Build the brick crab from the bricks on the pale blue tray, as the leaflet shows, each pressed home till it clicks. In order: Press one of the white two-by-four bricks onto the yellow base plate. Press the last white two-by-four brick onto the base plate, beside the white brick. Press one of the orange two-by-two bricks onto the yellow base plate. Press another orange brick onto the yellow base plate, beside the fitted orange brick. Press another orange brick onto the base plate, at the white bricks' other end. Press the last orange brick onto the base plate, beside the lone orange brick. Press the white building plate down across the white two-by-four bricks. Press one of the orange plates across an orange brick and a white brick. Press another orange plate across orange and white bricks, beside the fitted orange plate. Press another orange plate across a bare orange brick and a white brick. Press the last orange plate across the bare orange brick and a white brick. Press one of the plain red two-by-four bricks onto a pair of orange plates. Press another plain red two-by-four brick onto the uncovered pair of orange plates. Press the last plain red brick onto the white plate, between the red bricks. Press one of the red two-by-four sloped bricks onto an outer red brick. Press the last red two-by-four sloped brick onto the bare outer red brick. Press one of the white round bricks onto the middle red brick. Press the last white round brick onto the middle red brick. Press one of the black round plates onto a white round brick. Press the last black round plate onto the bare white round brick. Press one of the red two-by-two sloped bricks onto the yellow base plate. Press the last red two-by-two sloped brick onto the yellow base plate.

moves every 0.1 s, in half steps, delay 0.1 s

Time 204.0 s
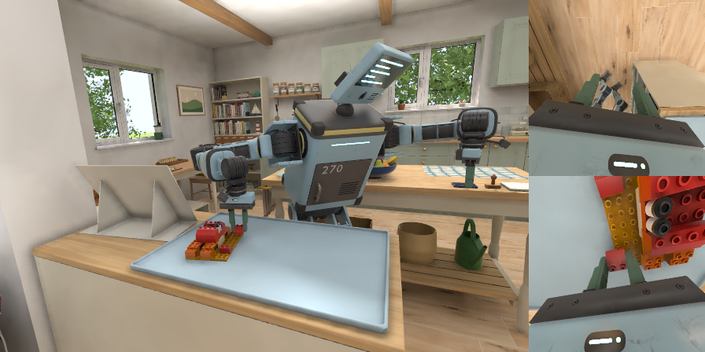C512 R471593468499600500402499519031e432538534 L676569484500600500436500423060e719524547

R484506500498502499500
R485508499
R490508497
R495508497
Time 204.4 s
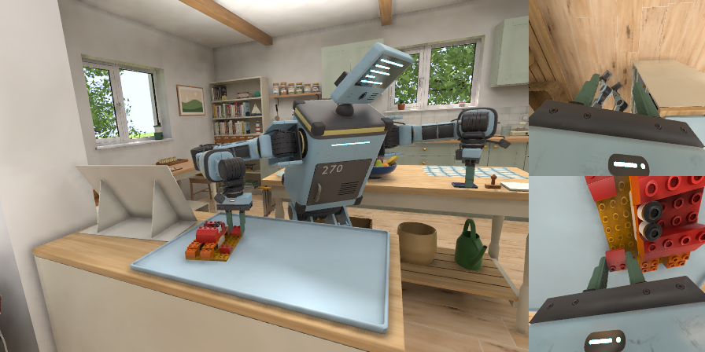C512 R468594468500600499402500520031e432539536 L675569484500600500436500423060e719524547

R497504496
R497506496
R497510496
R496508498
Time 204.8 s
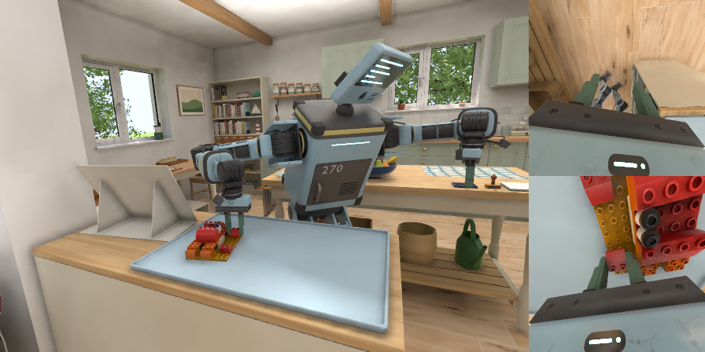C512 R467596467500600499402500520031e432538536 L676569484500600500436500423060e719524547

R496502500
R500500500
R504500500
R503504499e501508498
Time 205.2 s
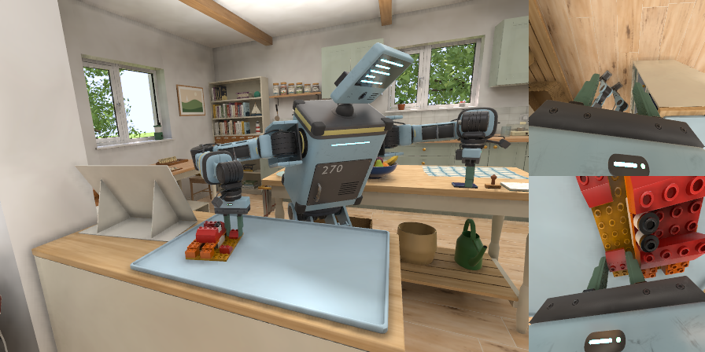C512 R467597467500600499402500520031e432538536 L676569484500600500436500423060e719524547

R500508500
R500514500
R500518500
hold
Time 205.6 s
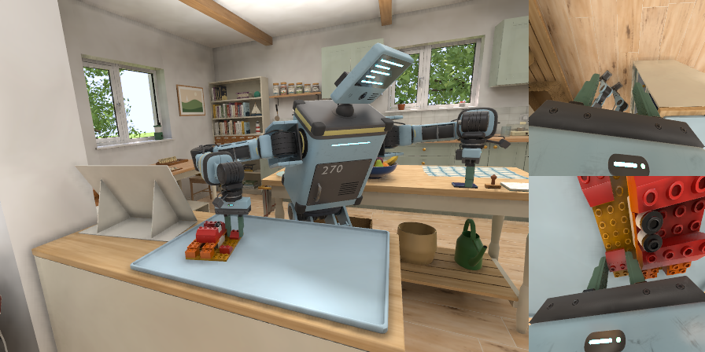C512 R467598467500600499402500520031e432539536 L676569484500600500436500423060e719524547

hold
R500508500
R500504500
R500502500
R500500500500500500514
